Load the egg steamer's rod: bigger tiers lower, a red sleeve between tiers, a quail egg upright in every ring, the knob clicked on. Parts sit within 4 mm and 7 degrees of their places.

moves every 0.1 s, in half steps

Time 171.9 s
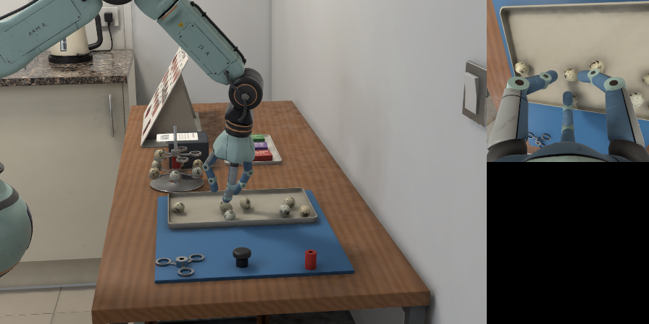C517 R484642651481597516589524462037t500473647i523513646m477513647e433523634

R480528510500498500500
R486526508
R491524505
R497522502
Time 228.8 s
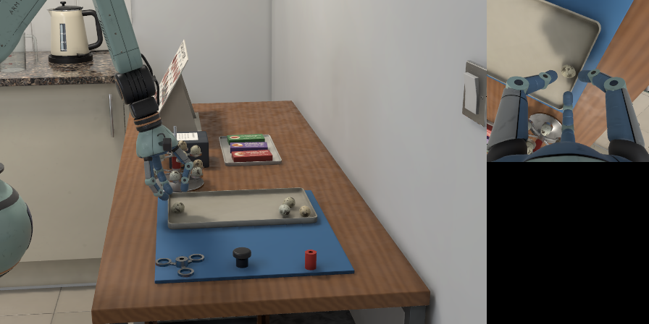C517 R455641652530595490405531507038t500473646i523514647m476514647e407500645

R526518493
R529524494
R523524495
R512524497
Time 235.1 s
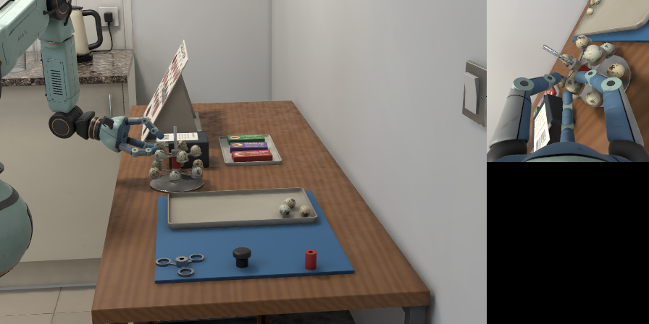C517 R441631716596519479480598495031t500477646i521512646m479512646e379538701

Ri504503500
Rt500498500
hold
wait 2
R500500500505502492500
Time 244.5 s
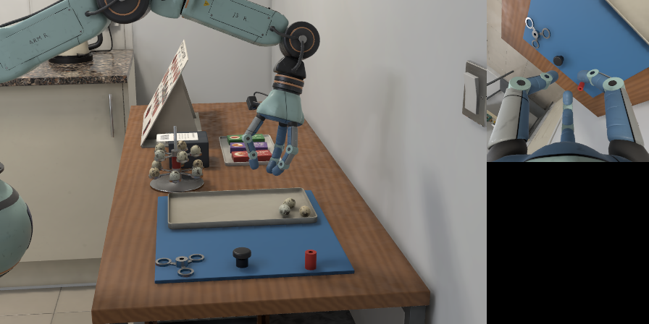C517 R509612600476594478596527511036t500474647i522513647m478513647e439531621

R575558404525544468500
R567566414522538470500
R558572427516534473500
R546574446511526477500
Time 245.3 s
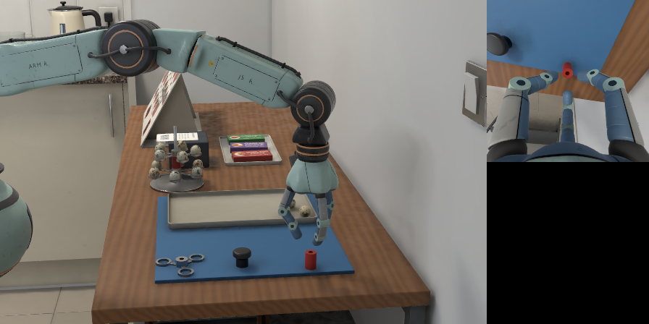C517 R526637578500600500597500478036t500474647i522513647m478513647e445552600

hold
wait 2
R500500500
hold
hold
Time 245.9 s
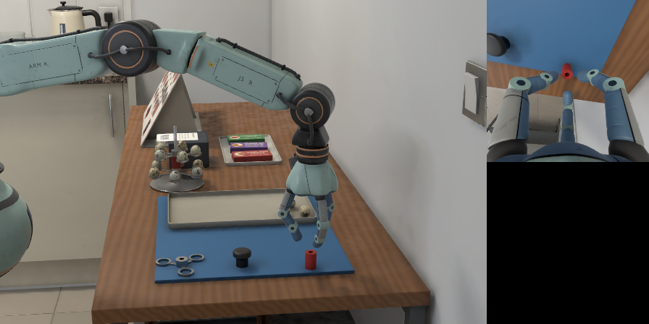C517 R526638578500600500598500478036t500474647i522513647m478513647e445552600

R500512500500502500500
R500526500
R498532501
R498530501
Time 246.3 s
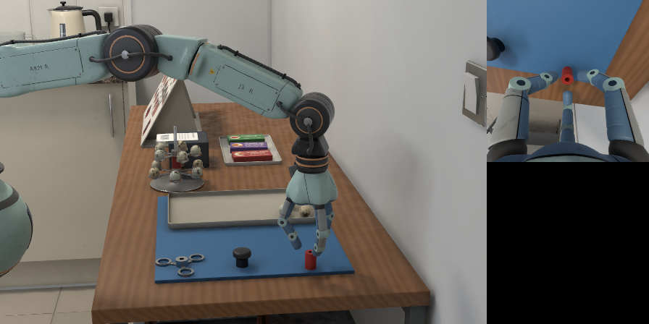C517 R526642578500600500597500477036t500474647i522513647m478513647e446555600

R498526501498500501500
R500520500t500507500i494496500m506497500
R502512499t500503499i497498499m503499499
Rt500507498i492495497m508496497
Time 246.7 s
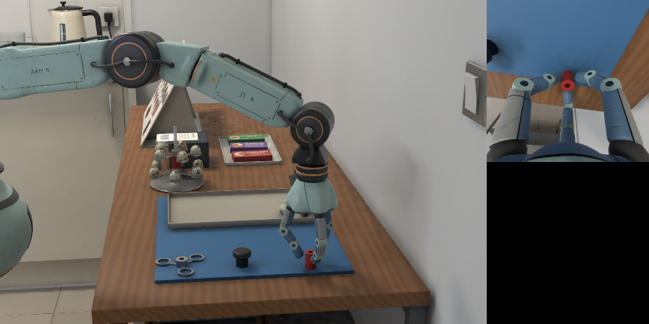C517 R526647578500600499597500477028t500478647i519511647m481511647e446558600

R500502500t500506500i495497500m505497500
Rt500504501m503498501
Rt500504501i497499501m502499501
Rt500502499i497499499m502498499
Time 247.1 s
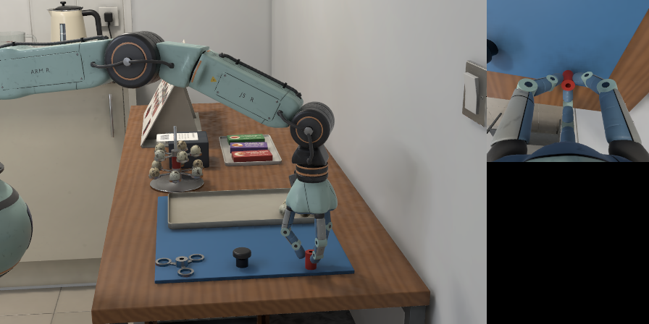C517 R526647578500600499597500477019t500483647i515509647m485509647e446558600

Rt500506496i492495495m508495495
R500498500t500509495i487492492m513493493
R500482500t500510495m513493493
R498464501
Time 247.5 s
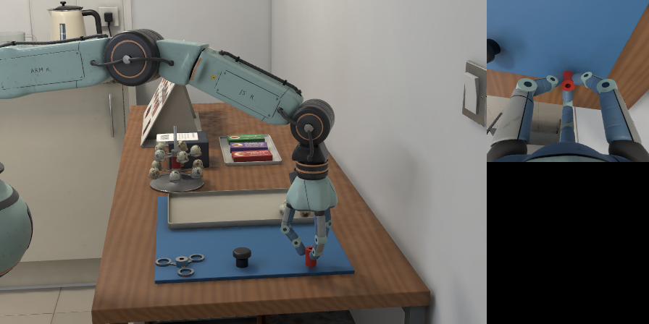C517 R526644578500600500597500477016t500484646i514508646m486508646e446557600

R495448508500498500500m512494494
R490438518501496502500
R478434537501492502500t500509496
R468436555500488500500
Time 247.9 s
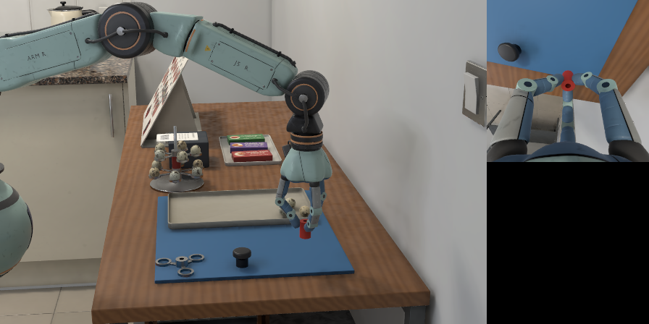C517 R523631584500600500598500481016t500484646i514508646m486508646e443544603

R455434575498484501500
R446434592499482503500
R441440599499480503500
R439444603501478502500
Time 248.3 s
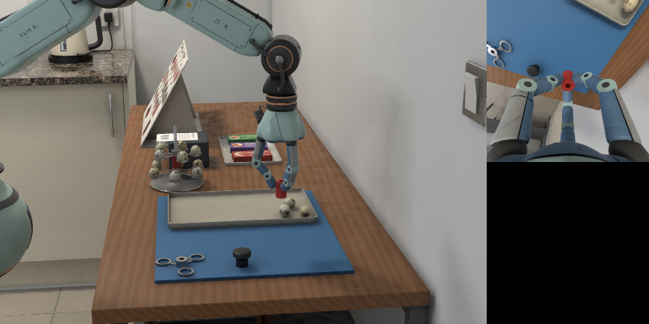C517 R511618605500600499600500496016t500484646i514508646m486508646e434523614

R437448604501476502500
R437452604499476503500
R438456606499476503500
R438458609501474502500i488492493m512495494
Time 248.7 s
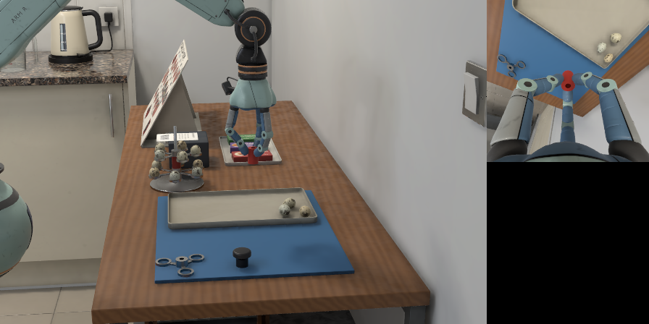C517 R500609625499600498599501512016t500484646i514508646m486508646e422508625

R438462609501474502500
R435464608501474502500
R436466610501474502500
R436468610501472502500
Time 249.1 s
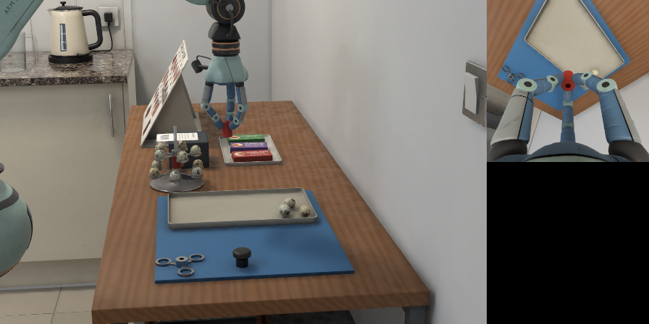C517 R484600652500600498594501534016t500484646i514508646m486508646e410499634

R436472610501474502500
R434476611501474502500
R434478614503476501500
R434482611503476501500
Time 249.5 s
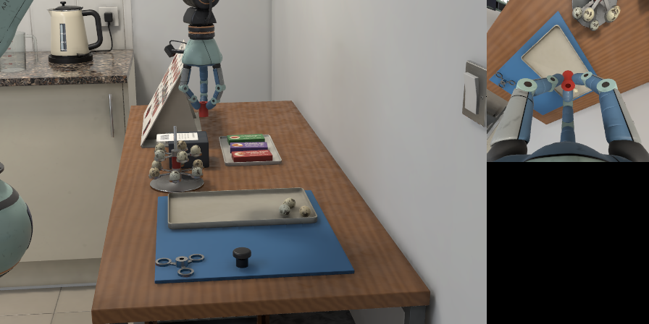C517 R470595676500600499586501551016t500484646i514508646m486508646e401495641

R434488614503478501500
R436494610501480502500
R441502599501482502500
R449514585503484501500
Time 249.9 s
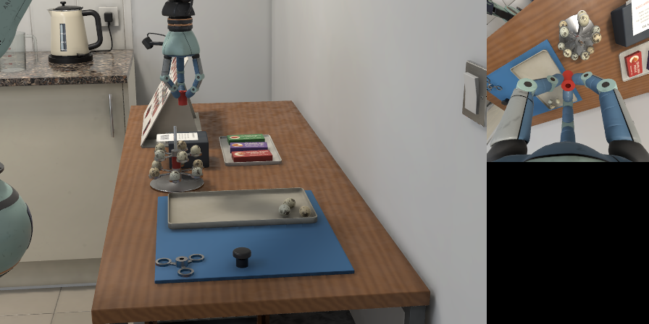C517 R459594697500600498579501562016t500484646i514508646m486508646e396495649

R463524565503488501500
R473532545503492501500
R484536527
R491532512500498500500
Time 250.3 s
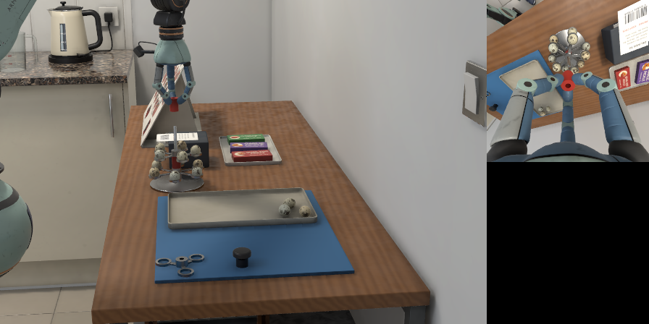C517 R452601708500600500574500567016t500484646i514508646m486508646e397498655

R499518506500498500500
R500508500
hold
hold
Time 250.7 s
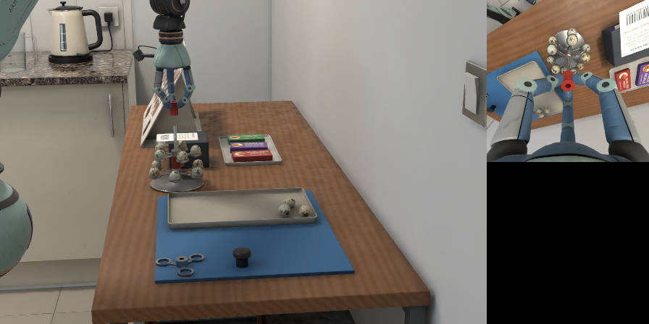C517 R452603708500600500574500568016t500484646i514508646m486508646e397499656

hold
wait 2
R501514502
R503528501501500502500
R503532501i487493492m512496494
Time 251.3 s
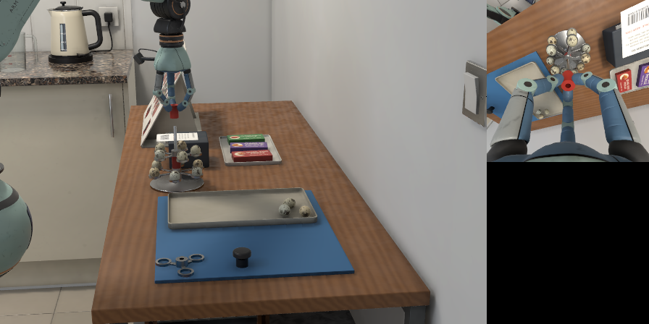C517 R452605709500600500574500568016t500484646i514508646m486508646e398500657

R502530499
R500528500
R500526500
R500534500
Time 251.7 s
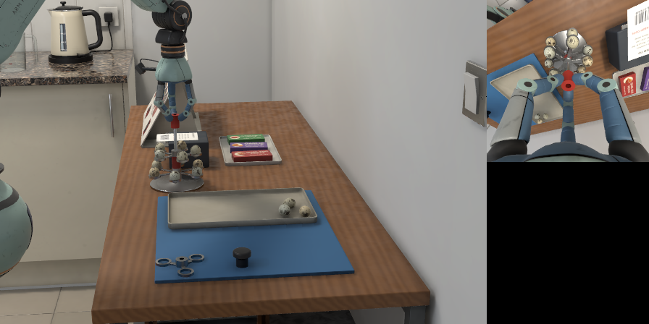C517 R453612708499600500574501568016t500484646i514508646m487509646e400502659

R500544500
R500550500
R500550500
R500540500
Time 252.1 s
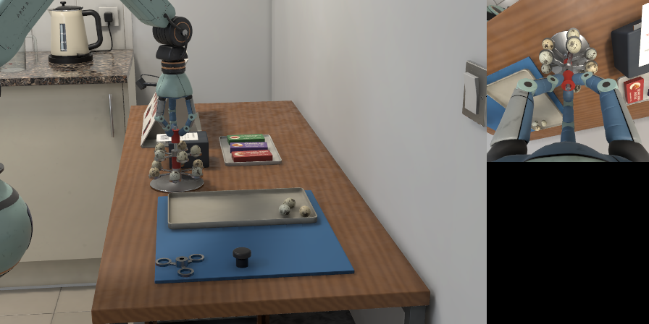C517 R453621708499600500574501568016t500484646i514508646m487509645e404506662

R500526500t500506497i490495495m509496496
R500512500t500502499i496498499m503499499
R500504500t500499500i501500500m499501500
Rt500497500i503501500m497502500
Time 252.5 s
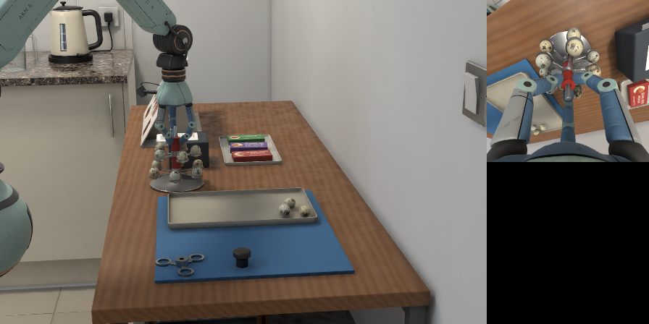C517 R453626709499600500574501568017t500484646i515508646m486509646e405508663

Rt500495500i504502500m496502500
Rt500492500i506504500m494503500
Rt500494500i504503500
hold
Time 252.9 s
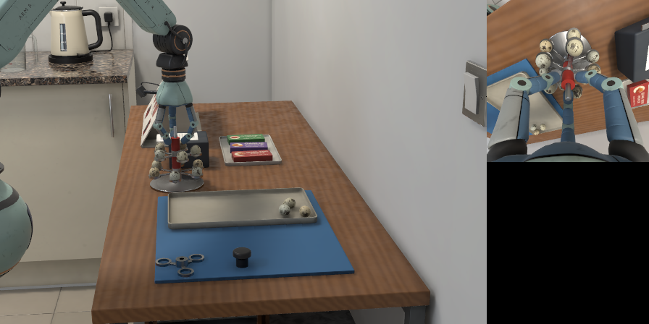C517 R453626709499600500574501568031t500476646i521511646m481512646e405508663

Rm498501501
Rt500500501
hold
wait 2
R500482500
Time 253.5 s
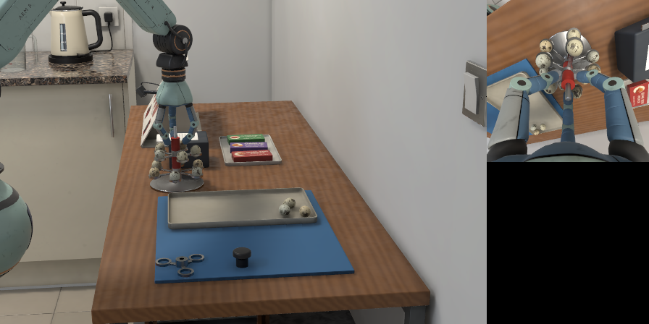C517 R453626708499600500574501568034t500475647i521512646m479513647e405508663

R500460500
R500436500
R501424497t500499500i501501501m499500500
R501426490500504500500
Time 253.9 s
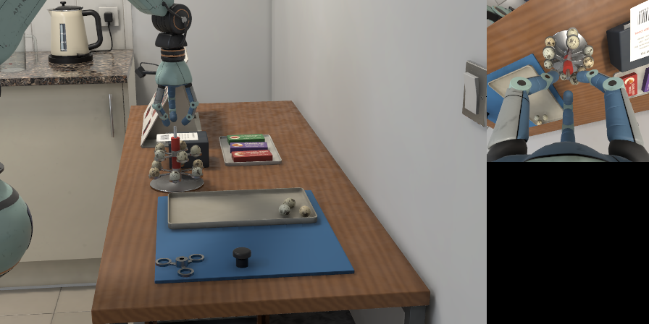C517 R453613708499600500574500568034t500475647i521512646m478513647e401503659

R502438477499510503500i501501500
R505452455499514503500
R509466431498518501500
R511478404498526501500
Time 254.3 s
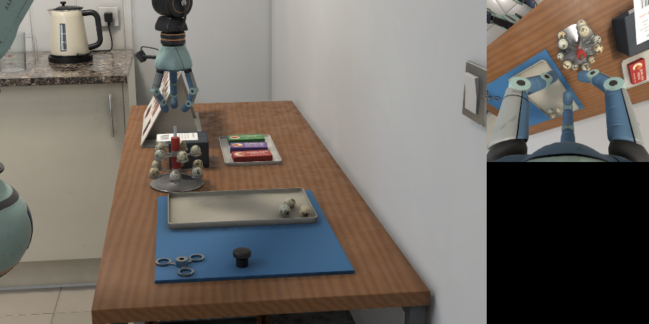C517 R454602699499600500580501560035t500474647i522513646m478513647e397496651

R514488381499534503500
R515498371499540503500
R515506368498544501500
R515514368498546501500
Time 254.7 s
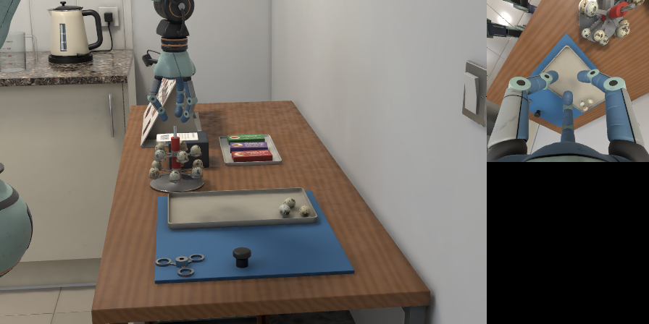C517 R456602668497600501595502530036t500474647i522513646m478513647e393491639

R514520367498546501500
R516524366497548499500
R515528368497550499500
R515532371497552499500
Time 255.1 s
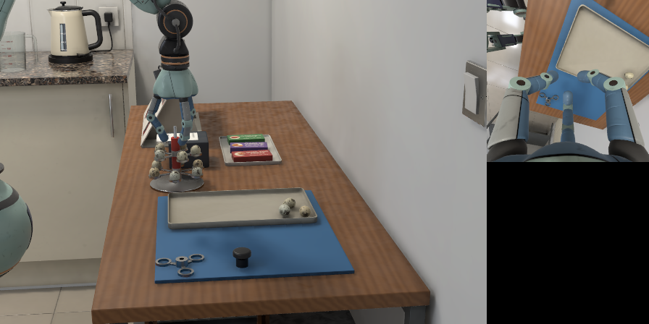C517 R459607640498600502600502494036t500474647i522513646m478513647e394489630

R515538368497552499500
R515542368497550499500
R514544374497548499500
R515550376496546500500
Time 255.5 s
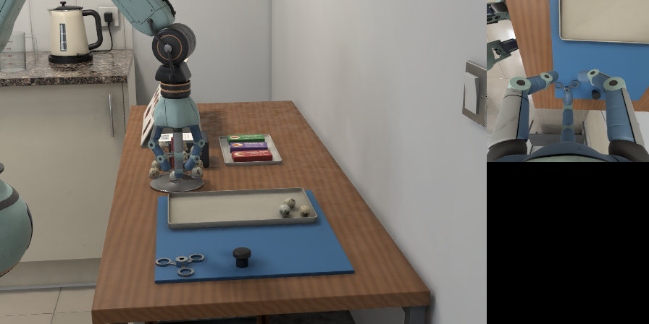C517 R461616611498600502590502457036t500474647i522513646m478513647e401492621

R514556378494544499500
R513564388496540498500
R511570399496536498500
R508570422497528499500
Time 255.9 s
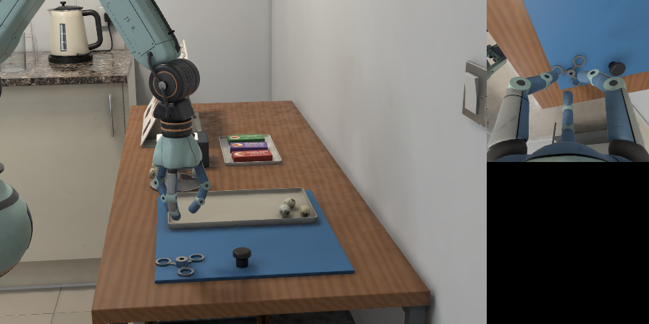C517 R463630588499600501575501433036t500474647i522513646m478513647e412499610

R506566449497520499500
R505556474497512499500
R503542489
R501524497499502498500
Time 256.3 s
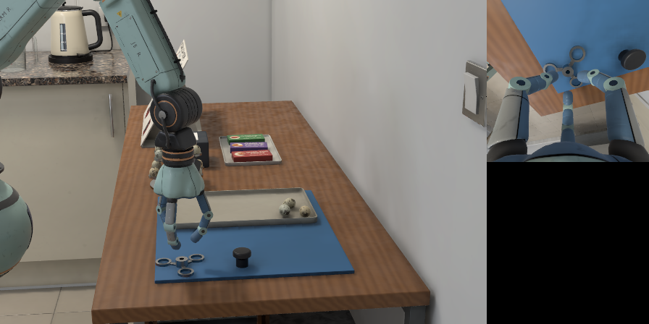C517 R464640583499600500569501428036t500474647i522513646m478513647e420507604

hold
hold
hold
hold
R500514500500498500500
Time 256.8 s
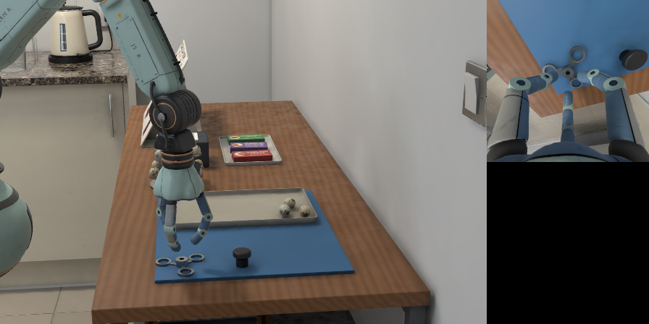C517 R464641583500600500569500428036t500474647i522513646m478513647e420507604

R501526502
R501532502
R500532500
R498528501
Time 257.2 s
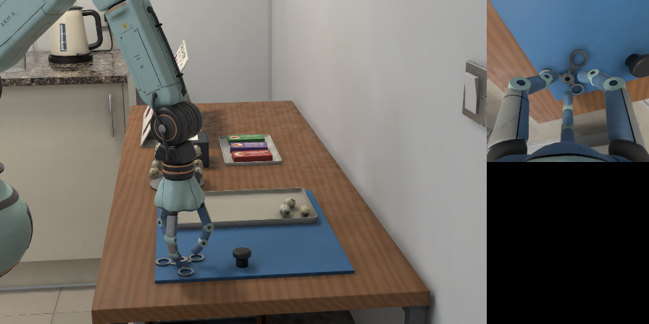C517 R464648583500600500570500428036t500474647i522513646m478513647e424511603

R498520501t500507500i495497500m506497500
R500512500t500512500i490494500m510494500
Rt500503499i498499499m503498499
R500502500t500506497i493496497m508495496
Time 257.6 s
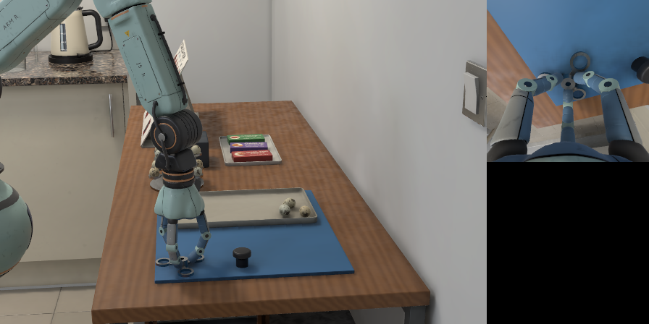C517 R464651583500600500570500428022t500482647i517510647m483510647e425513603

Rt500503499i498499499m503498499
Rt500508498i492496498m508495497
Rt500511496i488493495m512493494
Rt500512495i486492493m514492492
R500498500
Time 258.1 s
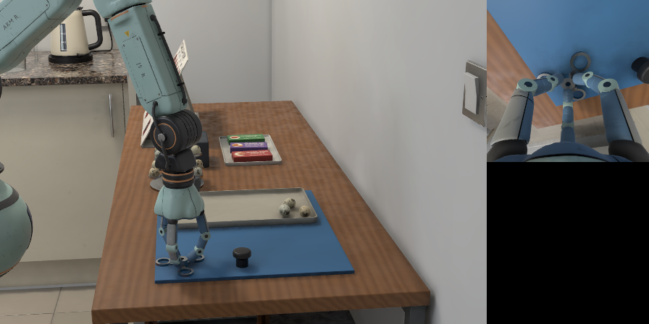C517 R464651583500600500570500428018t500484646i515509646m485509646e426513603

R500482500
R501464502m514491493
R500448507500496500500
R498438520500494500500
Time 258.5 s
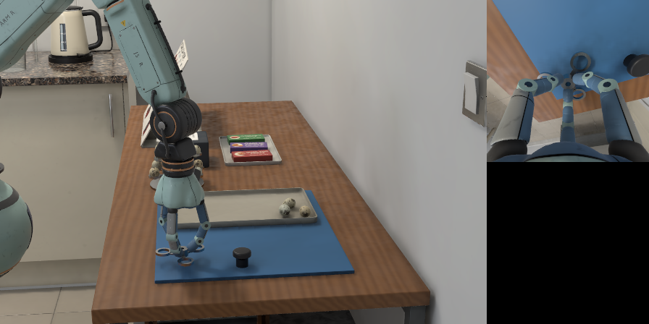C517 R464644584500600500571500429018t500484646i515509646m485509646e422508604

R496434543500492500500
R493434565501490502500
R491438588501486502500
R490440605501484502500
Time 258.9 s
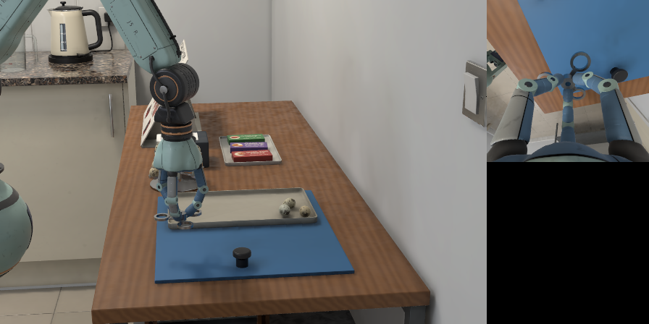C517 R463631595500600500575500434018t500484646i515509646m485509646e412499614

R488444613502482503500
R488450618504480502500
R487456621503480501500
R486460622501480502500
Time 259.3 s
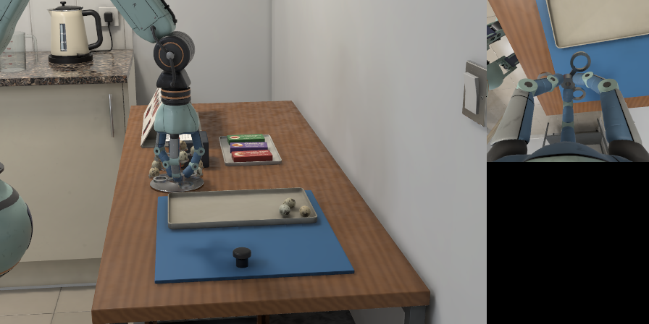C517 R461620619499600501583501445018t500484646i515509646m485509646e402492625

R487462623501478502500
R487464623503478501500
R487468623503480501500
R488470625501480502500
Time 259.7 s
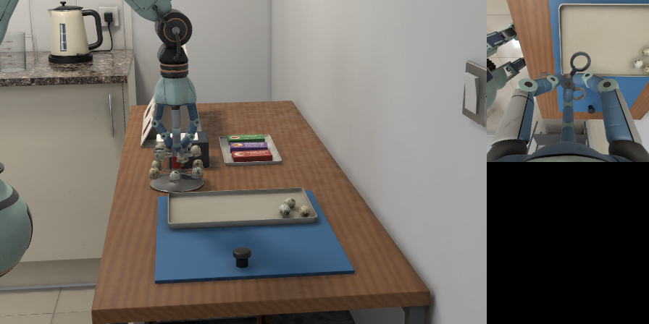C517 R458611646499600500591501459018t500484646i515509646m485509646e396490633

R489472627501480502500
R487476628503480501500
R486478626502482499500
R486480626502482499500
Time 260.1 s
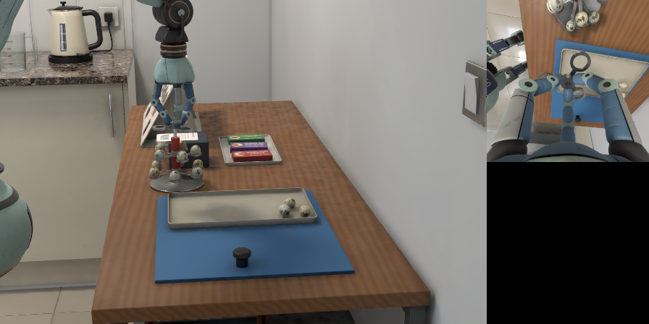C517 R455605677499600499597501474018t500484646i515509646m485509646e395492642

R487486623502484499500
R488492618502488499500
R489500601502490499500
R491508576502492499500
